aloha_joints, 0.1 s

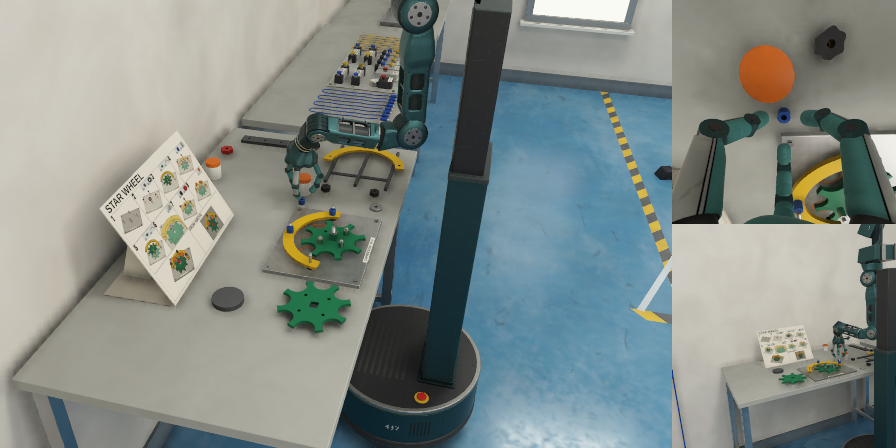R joints -22 -9 111 -32 -78 -126, 368 57 52, 0 0 -100, -85 52 0, 45, tips 0 -30 153, 27 16 153, -28 16 152. Torso joints 820. Base. Camera -112 1664 1053, 19 -81 -56, -97 -24 2
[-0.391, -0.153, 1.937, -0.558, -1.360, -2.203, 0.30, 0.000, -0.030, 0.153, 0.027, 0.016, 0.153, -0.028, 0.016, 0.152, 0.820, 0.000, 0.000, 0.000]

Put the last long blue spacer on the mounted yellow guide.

[-0.391, -0.155, 1.871, -0.567, -1.302, -2.165, 0.24, 0.000, -0.024, 0.153, 0.022, 0.013, 0.153, -0.024, 0.014, 0.152, 0.820, 0.000, 0.000, 0.000]
